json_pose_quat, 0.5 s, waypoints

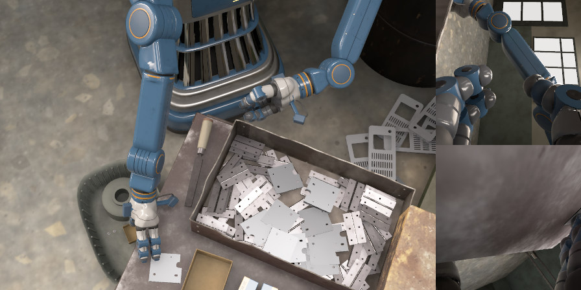R 676 -417 -17, 54 -33 -78, 84 8 54, 115, tips 0 -72 116, 15 72 117, -15 71 117. L 535 -77 197, -1 -100 -7, 6 -7 100, 30, tips 0 27 116, 15 -25 117, -15 -25 117. Camera 1094 -385 1409, -37 15 -92, 37 93 0
{"right": {"position": [0.676, -0.417, -0.017], "rotation": [0.322, 0.673, 0.661, 0.082], "gripper": 0.115, "thumb": [0.000, -0.072, 0.116], "index": [0.015, 0.072, 0.117], "middle": [-0.015, 0.071, 0.117]}, "left": {"position": [0.535, -0.077, 0.197], "rotation": [0.683, 0.730, 0.020, -0.025], "gripper": 0.030, "thumb": [0.000, 0.027, 0.116], "index": [0.015, -0.025, 0.117], "middle": [-0.015, -0.025, 0.117]}}

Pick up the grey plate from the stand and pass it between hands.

{"right": {"position": [0.665, -0.416, -0.021], "rotation": [0.321, 0.673, 0.661, 0.081], "index": [0.016, 0.070, 0.118]}}
